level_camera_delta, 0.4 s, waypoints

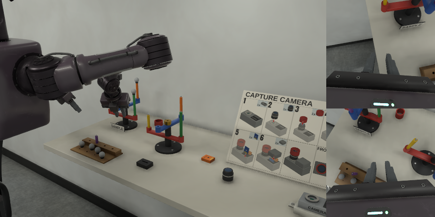R -196 469 1299, 9 82 57, 99 0 -15, 21. L -445 519 1526, 43 85 31, 59 0 -81, 25. Base. Camera 1483, -1 33 94, 100 3 0

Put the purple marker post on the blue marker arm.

R385568494500486500500 L500500500 B500500500
